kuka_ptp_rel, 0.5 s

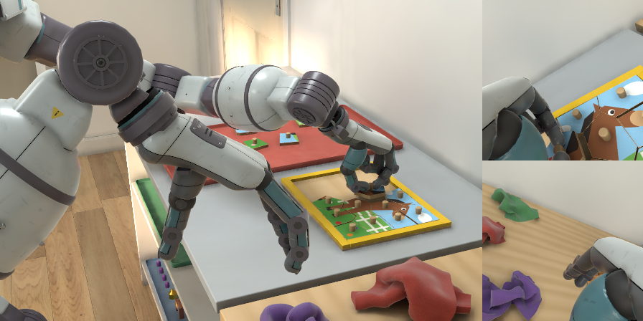R joints 63 54 -7 118 53 -98 27, 681 -398 263, 0 0 -100, 100 0 0, 119, tips 21 -14 152, 30 130 154, 6 130 155. L joints 79 32 -50 88 18 -87 68, 883 230 26, 4 2 -100, -86 -51 -4, 0, tips 24 -43 133, 27 -70 135, 8 -56 79. Torso joints 410. Base. Camera 787 -1025 654, -13 90 -41, 99 12 -4

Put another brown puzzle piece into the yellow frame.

L: PTP_REL {A1 -0.30, A2 -0.59, A3 0.14, A4 -1.20, A5 -0.02, A6 0.12, A7 0.37}
